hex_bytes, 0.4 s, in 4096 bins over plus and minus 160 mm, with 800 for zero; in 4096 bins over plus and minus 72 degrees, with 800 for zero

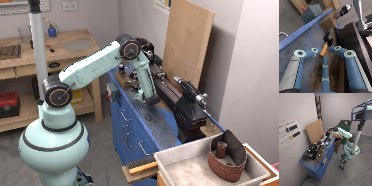R 6 856 1401, -24 39 89, 79 -45 41, 26, tips 0 -21 147, 18 10 147, -18 11 147. Base. Camera 1755, 0 52 85, 100 0 0

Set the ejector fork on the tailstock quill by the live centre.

82E83190F8157F87F7D17800800800800800800800800800800800800
